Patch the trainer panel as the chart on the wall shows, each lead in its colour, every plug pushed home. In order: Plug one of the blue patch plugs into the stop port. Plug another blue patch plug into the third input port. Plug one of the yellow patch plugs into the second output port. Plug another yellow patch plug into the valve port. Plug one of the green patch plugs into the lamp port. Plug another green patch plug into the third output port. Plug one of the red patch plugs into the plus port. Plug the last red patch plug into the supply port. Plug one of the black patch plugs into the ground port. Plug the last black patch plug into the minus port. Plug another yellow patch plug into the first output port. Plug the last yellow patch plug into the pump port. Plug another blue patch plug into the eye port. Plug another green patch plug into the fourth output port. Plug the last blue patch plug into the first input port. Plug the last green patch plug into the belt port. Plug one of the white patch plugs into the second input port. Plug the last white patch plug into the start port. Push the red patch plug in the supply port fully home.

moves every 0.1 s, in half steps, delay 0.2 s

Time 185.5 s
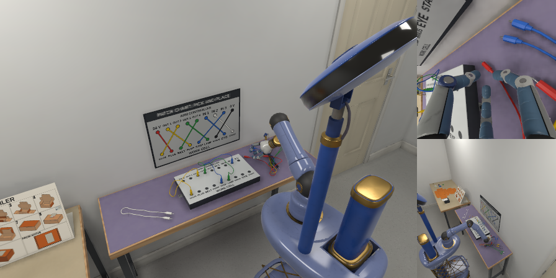C535 R555778601432567530561574473027t500479646i518511646m481511647e575677530

R475534513
R487528506
R495516503
hold
Rm500503500
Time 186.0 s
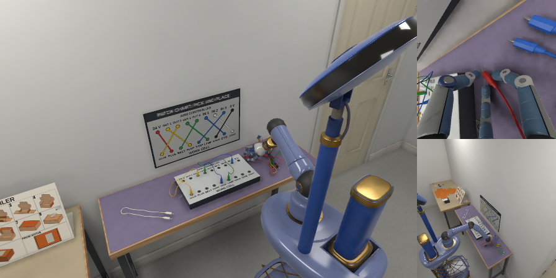C535 R548785604431567527563574476025t500479646i518509646m481508646e573686533

hold
Ri501503501m500504500
Ri501504502m501505501
hold
Ri501505502m501506502
Rt500503500i499502501m502503501
Rt500505500i496499501m507499501
R501506502m504499500
Rt500505500i495499500m505499500
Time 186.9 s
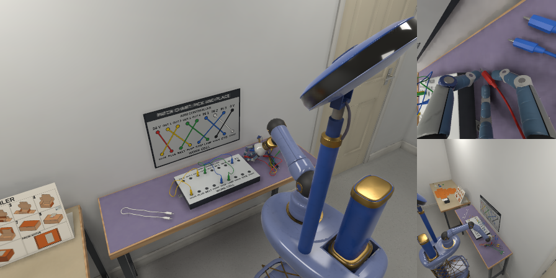C535 R548785604431567527563574476024t500480646i518509646m482509646e573686533

R500506500t500505500i494499500m505499500
Rt500501500i498501500m502502500
Rt500503499i494499498m506499498
Rt500504497i491498496m508498496
R498500501
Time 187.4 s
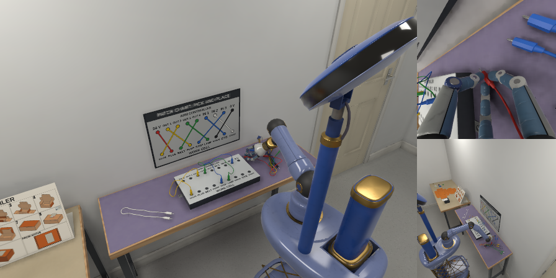C535 R548786604431567527563574476012t500487647i513505647m487505647e573686533

R501492502t500504499m508498497
R500482500t500502500
R500470500
R500460500
R500446500e490464485
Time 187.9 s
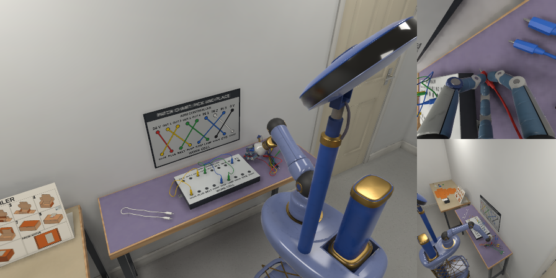C535 R548784604431567527563574476007t500491645i512504646m488504646e573685533

R500436500t500501499e489460483
R500454500
R500482500
hold
hold
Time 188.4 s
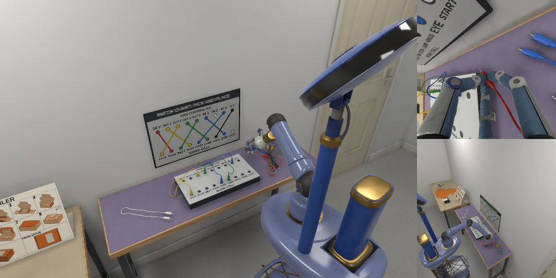C535 R548772604431567527563574476007t500491644i512504646m488504646e571676529

R519486488508492476500
R537474479516482452500
R543470474516474438500
R542476477512472436500
R541480479508466436500
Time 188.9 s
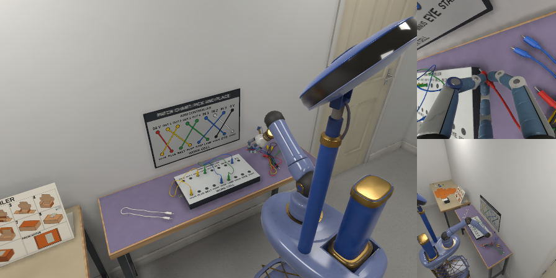C535 R553769602445579528579560486007t500491644i512504646m488504646e568671526

R540482478504462440500e440494465
R542482477502456445500i492499497m509499496
R546484475503450452500
R549484473507444456500
R549484473513442460500
